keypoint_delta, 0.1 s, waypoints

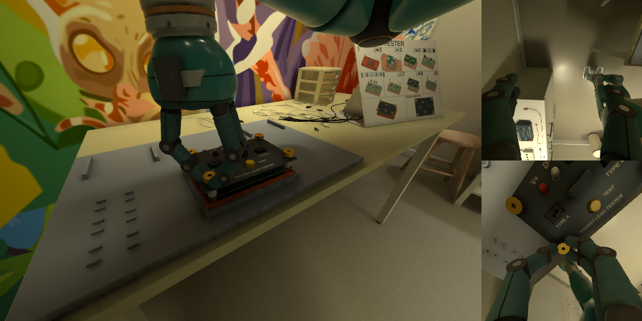R -44 131 188, 4 100 -1, 98 -4 -20, 8, tips 0 -13 145, 12 12 146, -12 13 147. L -557 -180 -146, 0 100 0, 86 0 52, 126, tips 0 75 145, 12 -74 147, -12 -74 147. Base. Head -31 31. Camera 206, 0 51 86, 100 0 0

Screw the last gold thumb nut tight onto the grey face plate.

R501501501508500502488500494t500510496i500493497m500493497 L500500500500500500500499500 B500500500 E501500
